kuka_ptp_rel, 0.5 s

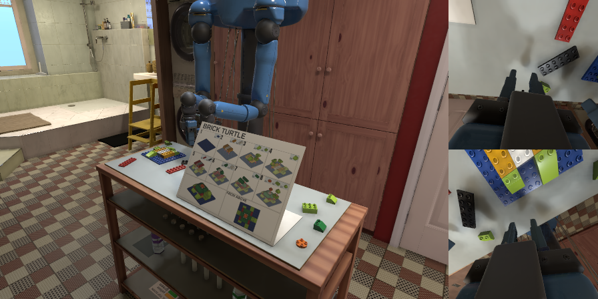R joints -32 -4 111 0 -107 56, 356 -46 69, 0 -1 -100, -41 -91 1, 31. L joints -12 0 106 0 -105 7, 425 143 67, 1 -1 -100, -9 -100 1, 30. Torso joints 760. Base. Camera 1271 968 554, -71 -60 -36, -65 76 0

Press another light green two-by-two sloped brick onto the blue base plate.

R: PTP_REL {A1 -12.22, A2 11.49, A3 -14.27, A4 0.03, A5 2.85, A6 12.22}
L: PTP_REL {A1 19.11, A2 -0.92, A3 0.67, A4 -0.04, A5 0.19, A6 -19.11}
